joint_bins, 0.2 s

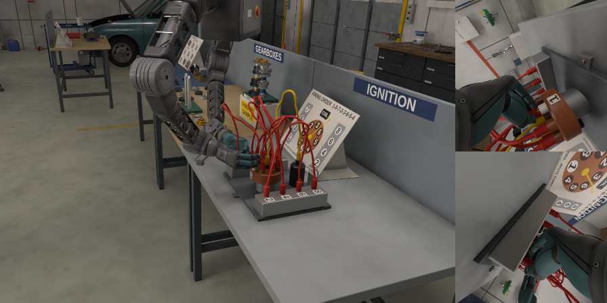R joints 21 10 -120 71 -38 40 -48, -88 134 886, -24 96 -14, -96 -26 -8, 12, tips 13 32 125, 23 60 127, 5 59 126, -12 53 122. L joints 10 54 -103 98 -93 77 -40, -178 246 932, -78 -59 -20, 59 -80 4, 9, tips 10 -34 124, 21 -57 127, 4 -59 125, -13 -55 122. Torso joints 605. Base. Camera -459 1467 1500, 27 -88 -39, -95 -30 2

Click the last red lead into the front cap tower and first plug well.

128 128 128 127 128 128 128 0 128 128 128 128 128 128 128 128 128 128 128 128 127 125 129 120 141 136 117 48 127 149 134 129 112 130 128 120 130 128 122 129 128 128 128 128
